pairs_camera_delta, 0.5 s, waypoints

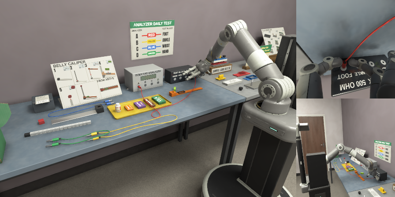R 400 -180 1671, -42 63 66, -82 5 -57, 16, tips 0 -21 158, 30 121 160, 0 18 160, -30 121 160. Base. Camera 604, -1 -90 -43

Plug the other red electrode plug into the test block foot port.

position x=+0 y=+0 z=+1 grip=-9 thumb thumb_x=+0 thumb_y=+5 thumb_z=+0 index index_x=+0 index_y=+3 index_z=-2 middle middle_x=+0 middle_y=-5 middle_z=+0 ring ring_x=+0 ring_y=+3 ring_z=-3
